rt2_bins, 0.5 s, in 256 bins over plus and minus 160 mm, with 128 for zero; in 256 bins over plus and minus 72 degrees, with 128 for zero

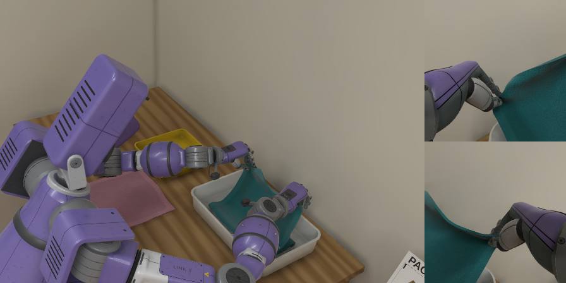R 743 -127 979, 60 13 -79, 77 17 62, 0, tips 17 40 125, 22 52 126, 8 50 125, -12 47 122. L 742 117 960, 62 -4 -79, -79 5 -62, 1, tips 15 -37 124, 22 -53 126, 1 -53 127, -12 -47 122. Base. Camera -189 -965 2022, 48 67 -57, 83 -55 5

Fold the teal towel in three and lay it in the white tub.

0 152 127 87 127 130 126 255 128 128 128 128 128 128 128 128 128 128 128 128 153 128 88 128 130 129 255 128 128 128 128 128 128 128 128 128 128 128 128 128 128 128
